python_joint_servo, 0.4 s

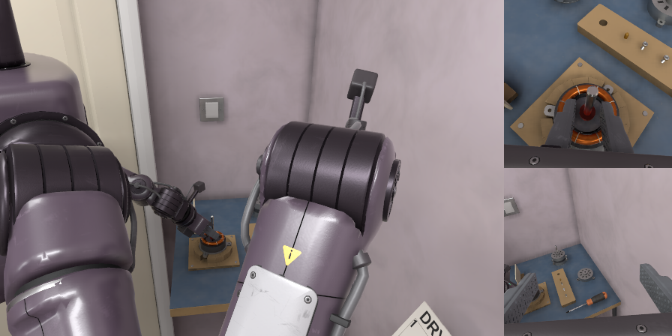R joints -14 55 55 139 -69 15 -92, 427 -246 504, 70 63 -33, 66 -75 -3, 110. L joints 16 58 -62 112 2 -56 -101, 475 231 78, 65 9 -76, 13 -99 0, 26. Torso joints 922. Base. Camera 48 -554 707, 54 73 -42, 81 -59 1
right.servo_j([-0.250, 0.957, 0.964, 2.431, -1.202, 0.258, -1.613])
right.gripper.move(0.110)
left.servo_j([0.285, 1.010, -1.084, 1.951, 0.043, -0.971, -1.757])
left.gripper.move(0.026)
torso.move(0.922)
base.move(0.000, 0.000, 0.000)

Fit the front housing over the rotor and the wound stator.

right.servo_j([-0.250, 0.960, 0.960, 2.429, -1.199, 0.257, -1.614])
left.servo_j([0.281, 1.080, -0.920, 2.062, -0.234, -0.973, -1.611])
left.gripper.move(0.046)
